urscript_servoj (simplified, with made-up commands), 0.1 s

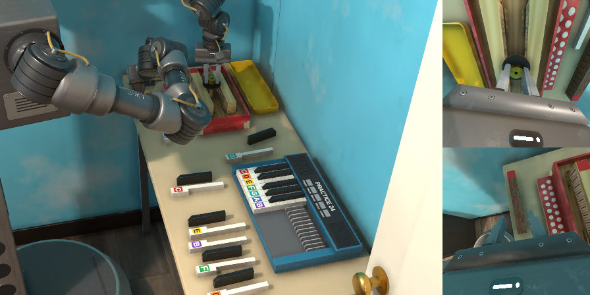R joints 57 4 -73 101 -63 -32 -100, 415 151 130, 9 64 -76, 99 -14 0, 46. L joints 94 3 -130 59 -57 23 -141, 636 136 105, 0 0 -100, -92 39 0, 25. Torso joints 755. Base. Camera -70 -1461 1223, 33 71 -62, 92 -40 4
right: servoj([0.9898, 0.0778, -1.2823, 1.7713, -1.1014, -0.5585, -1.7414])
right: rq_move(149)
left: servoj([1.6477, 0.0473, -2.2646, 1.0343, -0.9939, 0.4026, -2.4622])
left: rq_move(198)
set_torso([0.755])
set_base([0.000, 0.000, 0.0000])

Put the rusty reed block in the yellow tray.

right: servoj([0.9904, 0.0775, -1.2819, 1.7702, -1.1014, -0.5577, -1.7416])
left: servoj([1.6642, 0.0380, -2.3152, 1.0506, -0.9455, 0.4290, -2.6263])
left: rq_move(255)
set_base([0.000, 0.000, -0.0002])
